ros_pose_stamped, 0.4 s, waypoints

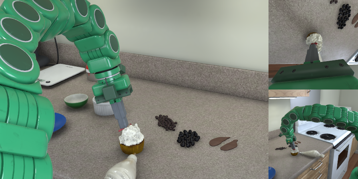R 657 189 997, -1 -28 -96, 50 -83 24, 0. Camera -178 -523 1517, 73 58 -36, 60 -80 -8
pose: {position: {x: 0.6575, y: 0.1893, z: 0.9973}, orientation: {x: 0.957, y: 0.255, z: -0.040, w: 0.135}}
gripper: {position: 0.0000}

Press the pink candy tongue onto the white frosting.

pose: {position: {x: 0.6578, y: 0.1882, z: 1.0000}, orientation: {x: 0.958, y: 0.254, z: -0.031, w: 0.129}}
gripper: {position: 0.0002}
